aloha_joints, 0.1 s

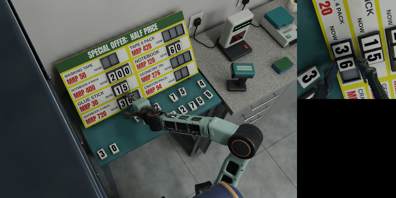R joints 54 24 86 122 -90 30 -6, 582 163 79, 75 15 -64, 63 12 77, 50. Torso joints 178. Base. Camera -84 331 1334, 45 -17 -87, -33 -94 2
[0.951, 0.413, 1.509, 2.135, -1.572, 0.522, -0.110, 0.36, 0.178, 0.000, 0.000, 0.000]

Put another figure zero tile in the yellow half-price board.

[0.979, 0.403, 1.536, 2.141, -1.553, 0.518, -0.121, 0.40, 0.178, 0.000, 0.000, 0.000]
